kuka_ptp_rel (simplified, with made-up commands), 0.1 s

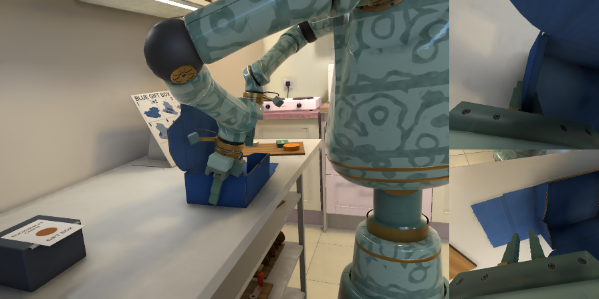R joints 95 48 -121 113 90 -57 82, 414 -196 959, 13 20 -97, -7 98 19, 20. L joints 76 25 -116 108 64 -81 -52, 400 99 882, 34 2 -94, 6 -100 0, 9. Torso joints 431. Base. Camera 33 823 1173, 41 -89 -21, -91 -40 -8

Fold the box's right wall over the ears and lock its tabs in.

R: PTP_REL {A1 -1.53, A2 3.12, A3 0.76, A4 -2.60, A5 5.19, A6 1.83, A7 -9.77}
R: GRIP(10.8)
L: PTP_REL {A1 0.00, A2 -0.01, A3 -0.01, A4 0.06, A5 0.00, A6 -0.07, A7 0.08}
L: GRIP(4.1)
